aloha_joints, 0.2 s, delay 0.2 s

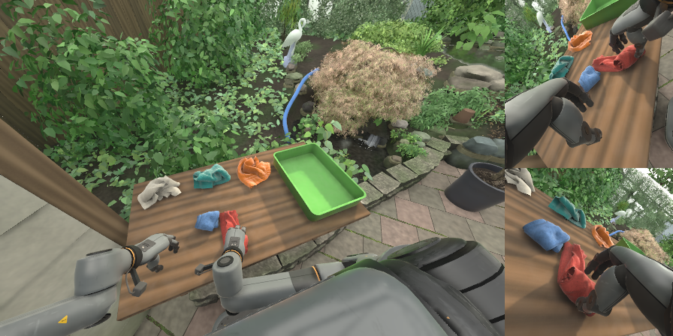R joints 7 25 -76 106 -33 -93 103, 367 -36 61, 15 -7 -99, 90 -40 16, 46, tips 17 15 123, 26 78 124, 6 78 124, -15 79 121. L joints 44 88 -97 134 9 -29 61, 374 191 125, -6 6 -100, -76 64 9, 44, tips 17 -16 123, 26 -77 125, 6 -77 125, -15 -77 121. Torso joints 771. Base. Camera 125 -26 745, 64 -23 -73, -33 -94 0
[0.765, 1.534, -1.701, 2.345, 0.159, -0.497, 1.066, 0.46, 0.017, -0.016, 0.123, 0.026, -0.077, 0.125, 0.006, -0.077, 0.125, -0.015, -0.077, 0.121, 0.121, 0.438, -1.325, 1.846, -0.574, -1.624, 1.795, 0.48, 0.017, 0.015, 0.123, 0.026, 0.078, 0.124, 0.006, 0.078, 0.124, -0.015, 0.079, 0.121, 0.771, 0.000, 0.000, 0.000]

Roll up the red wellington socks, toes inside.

[0.765, 1.534, -1.701, 2.345, 0.159, -0.498, 1.066, 0.46, 0.017, -0.016, 0.123, 0.026, -0.076, 0.125, 0.006, -0.077, 0.125, -0.015, -0.077, 0.121, 0.118, 0.421, -1.366, 1.750, -0.659, -1.599, 1.874, 0.49, 0.017, 0.015, 0.123, 0.026, 0.079, 0.124, 0.006, 0.079, 0.124, -0.015, 0.079, 0.121, 0.771, 0.000, 0.000, 0.000]
